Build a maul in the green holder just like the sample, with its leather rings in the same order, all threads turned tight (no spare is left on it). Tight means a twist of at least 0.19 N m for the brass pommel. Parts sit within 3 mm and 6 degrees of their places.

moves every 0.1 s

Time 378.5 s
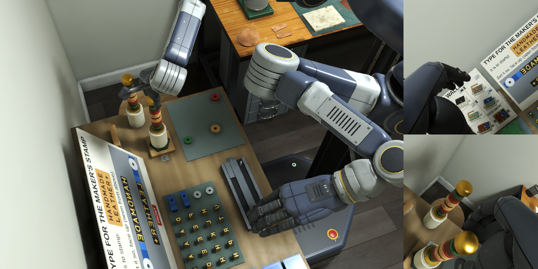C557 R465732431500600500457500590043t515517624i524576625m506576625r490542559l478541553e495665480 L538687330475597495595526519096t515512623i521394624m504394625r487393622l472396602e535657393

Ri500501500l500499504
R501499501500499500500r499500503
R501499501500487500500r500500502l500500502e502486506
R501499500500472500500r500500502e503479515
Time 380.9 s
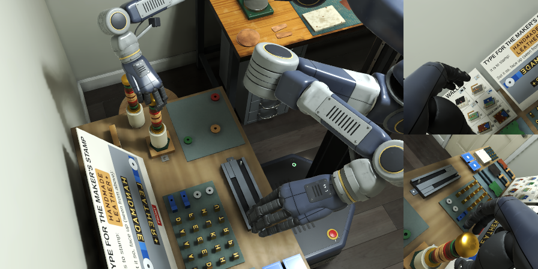C557 R465731431501600499568499427044t515517624i524576625m506576625r490540566l479539560e498685504 L538687330475597495595526519096t515512623i521394624m504394625r487393622l472396602e535657393

R501498500501482501500
R502499501501495501500t500505500i500495500m500495500
Rt500504500i500495500m500495500
Rt500504500i500496500m500495500
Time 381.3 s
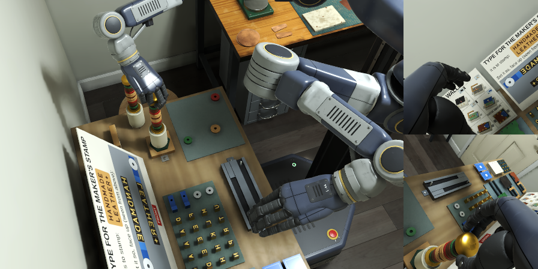C557 R465731431500600500575500434032t515522624i524569625m506569625r490540566l479539560e497684499 L538687330475597495595526519096t515512623i521394624m504394625r487393622l472396602e535657393

Rt500504500i500495500m500495500
Rt500499500i500496500m501500500
Ri500498500
Rt501507499m500497499
Rt501514497i499497499m499494498r500500497l500500498
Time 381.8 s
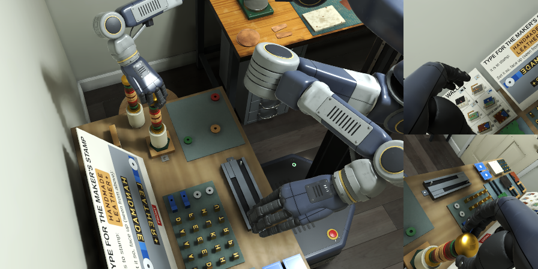C557 R465731431500600500575500434030t515522625i524567626m507569626r490540566l479539560e497684499 L538687330475597495595526519096t515512623i521394624m504394625r487393622l472396602e535657393

R501500500500504500500
R501500500500517500500i499495499m500493498r500500497l501500497
R501499500500531500500r500500497l501501497e510505531
R501500501500542500500r500500497
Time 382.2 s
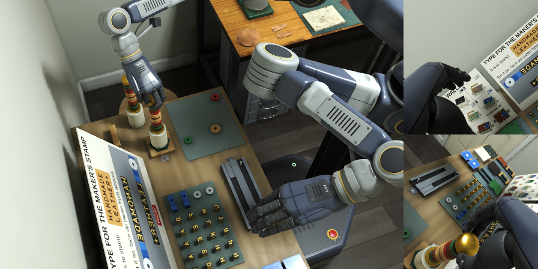C557 R465731431500600500556500417028t515524624i524567625m506568625r490540562l479539556e499685507 L538687330475597495595526519096t515512623i521394624m504394625r487393622l472396602e535657393

R501500501500547501500t501512498i499494499r500500497l500500498e518501542
R501499500500549501500t501514497i499494498m499492497r500500497l500500498
R501500500500547500500t501515496i499493498m499491497l500500498
R501500500499543500500r500501498l500501498e510481520
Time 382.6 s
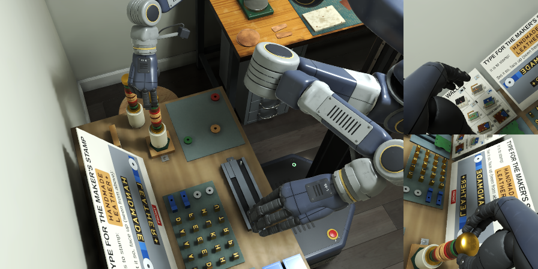C557 R465731431500600501488501401028t514524624i524566625m506568625r491540559l479540554e506684523 L538687330475597495595526519096t515512623i521394624m504394625r487393622l472396602e535657393

R501499500500539500500t502515496l500501498
R502500500500538500500r499501498e502481504 Le500500501
R502500499500538500500
R501500500500538500500
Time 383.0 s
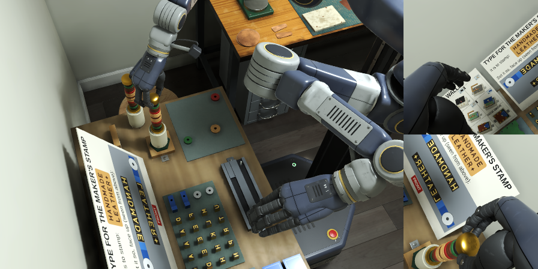C557 R465731431500600500436500423027t514524624i524566625m506568625r490541557l479541552e507675526 L538687330475597495595526519096t515512623i521394624m504394625r487393622l472396602e535657393

R501500500500540500500t502515497r500502499l500501499
R501500500500543500500
R501500500500547500500
R501500500500550500500e480498457
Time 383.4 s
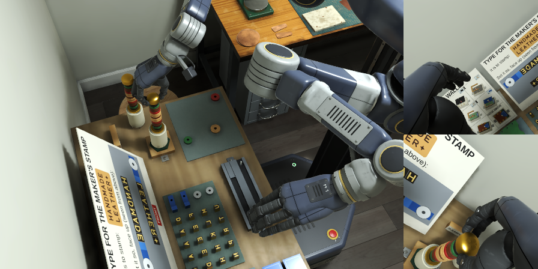C557 R465731431500600500403500477027t514524624i524566625m506568625r490542556l478542551e502673516 L538687330475597495595526519096t515512623i521394624m504394625r487393622l472396602e535657393

R501500500501551500500
R501500500501551500500e484504449
R501500500500551499500
R502500500501550499500e493493450
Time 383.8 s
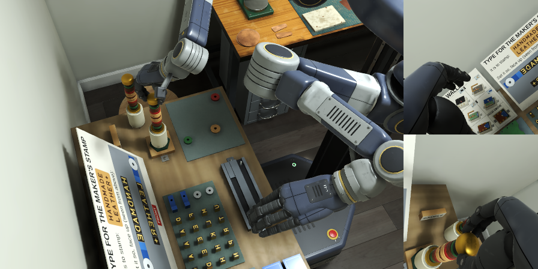C557 R464731431500600499414500550028t514524624i524566625m506568625r490542556l478542551e495674496 L538687330475597495595526519096t515512623i521394624m504394625r487393622l472396602e535657393

R503500500501546499500e496477453
R502500500501539500500e500475461
R501499500500527500500e502483475
R501499501500512500500
